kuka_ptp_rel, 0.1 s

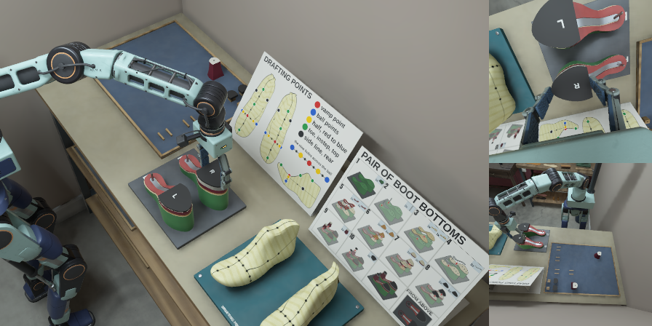R joints 33 64 -34 43 31 80 -55, 518 -472 144, 0 1 -100, 1 100 1, 87. Torso joints 412. Base. Camera 8 -1260 1323, 39 50 -77, 79 -61 1

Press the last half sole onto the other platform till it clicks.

PTP_REL {A1 -0.01, A2 0.18, A3 0.08, A4 0.17, A5 0.02, A6 -0.34, A7 -0.05}
GRIP(74.0)
